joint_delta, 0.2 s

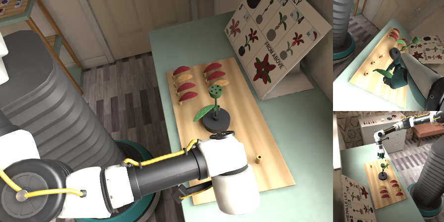R joints 0 62 71 102 -74 -91, 344 -535 93, 8 -1 -100, 44 90 3, 7, tips 15 31 124, 15 62 125, 6 44 71, -10 41 63, -21 40 57. Torso joints 448. Base. Camera 183 -711 712, 22 55 -80, 81 -56 -16

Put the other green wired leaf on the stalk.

R599457492422432533493t500503499i500498499m500500500r500500500l500500500 B500500500
